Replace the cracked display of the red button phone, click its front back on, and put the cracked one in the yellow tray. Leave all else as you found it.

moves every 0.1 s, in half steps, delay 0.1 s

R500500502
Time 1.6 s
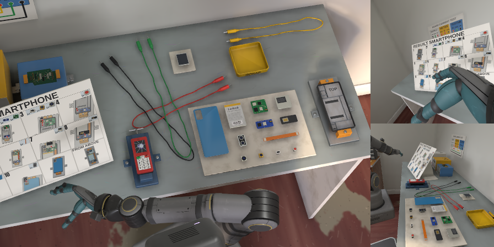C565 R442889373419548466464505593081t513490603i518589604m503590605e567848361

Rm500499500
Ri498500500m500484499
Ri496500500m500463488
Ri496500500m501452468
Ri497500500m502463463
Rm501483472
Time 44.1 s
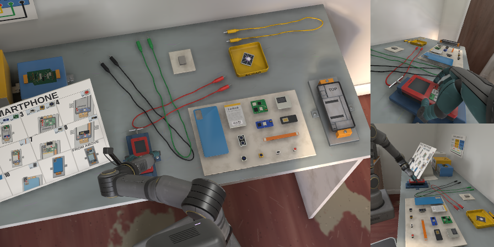C565 R494926426487581557597500523027t516513591i515568591m505537552e532844366

R499496504
R499494504
hold
hold
R500496502
hold
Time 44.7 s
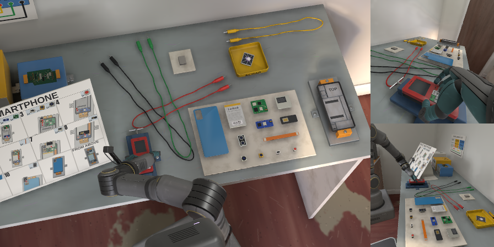C565 R494925427487581557598500522027t513513592i513568592m505538553e533844365

hold
Rt501511497i502488497
Rt501500500i500499500
Rt499499500i500501500
Rt499498500i500502500
Rt500497500i500503501
Rt500496502i500504503
Rt500492506i500507507m500499504
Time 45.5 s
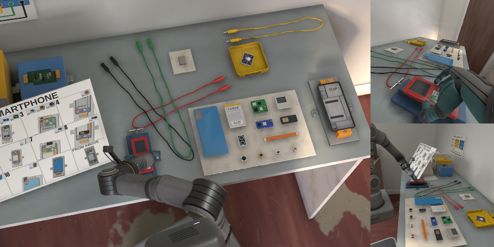C565 R493925427487581557598500522030t513512592i513570592m505538553e533844365

Ri500504505m500499506
Ri500502503m500499506
Rt500498501m500500505
R502496502m500500504
R502488502
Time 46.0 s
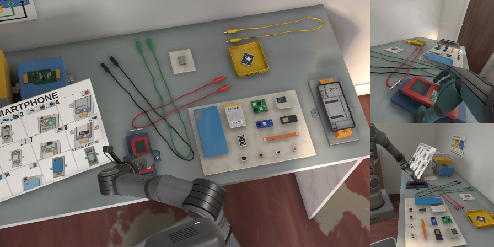C565 R493925427487581557598500522040t513504598i513576598m505536559e533844365

R503474497502500500500m500500502
R503458486504500501500
R507444469508500502500
R511434449514500503500
R516432438518500502500
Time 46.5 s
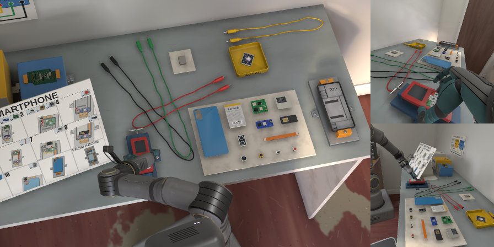C565 R494918425486579559597500522040t513503598i513576598m505536562e538844363

R515436434520500502500
R513450443516500504500
R510462455512500503500
R509476471508500502500
hold
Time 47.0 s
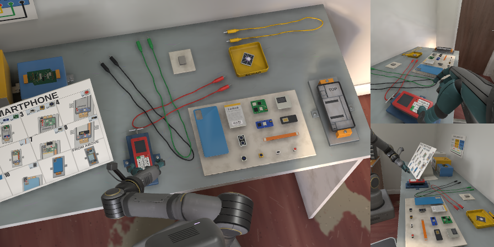C565 R497905412484571569597500523040t513503598i513576598m505536562e550844357

hold
hold
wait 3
R499500504
hold
hold
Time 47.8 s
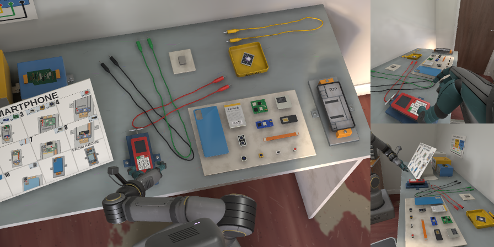C565 R498904410484570570597500523040t513503598i513576598m505536562e552844357

hold
hold
hold
hold
hold
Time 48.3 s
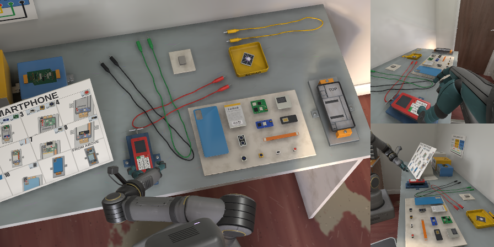C565 R497904410484570570597500523040t513503598i513576598m505536562e551844357

hold
hold
hold
hold
hold
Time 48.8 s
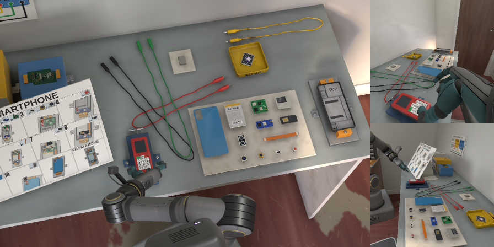C565 R497904410484570570597500523040t513503598i513576598m505536562e551844357

done
